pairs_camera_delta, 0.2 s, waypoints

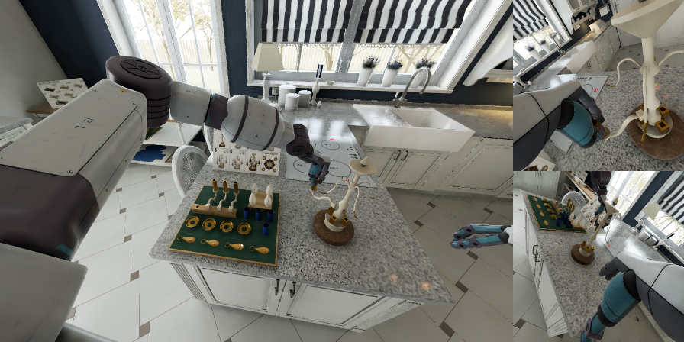R 592 237 423, 1 77 64, -46 -56 69, 119, tips 21 -14 152, 30 130 154, 6 130 154. L 260 41 740, 8 81 58, -81 39 -44, 9, tips 21 -43 153, 30 -71 154, 5 -73 154. Base. Head 13 40. Camera 696, 0 -77 -64

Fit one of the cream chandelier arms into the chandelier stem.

R: position x=+0 y=+0 z=+0 thumb thumb_x=+0 thumb_y=+0 thumb_z=+0 index index_x=+0 index_y=+0 index_z=+0 middle middle_x=+0 middle_y=+0 middle_z=+0 | L: position x=+2 y=+5 z=+1 rotation rx=+2.0 ry=-0.6 rz=+0.8 grip=-9 thumb thumb_x=+1 thumb_y=-17 thumb_z=-6 index index_x=-1 index_y=+10 index_z=-4 middle middle_x=+1 middle_y=+8 middle_z=-3 | base forward=+0 left=+0 turn_left=+0.0 | head pan=-0.1 tilt=+0.0
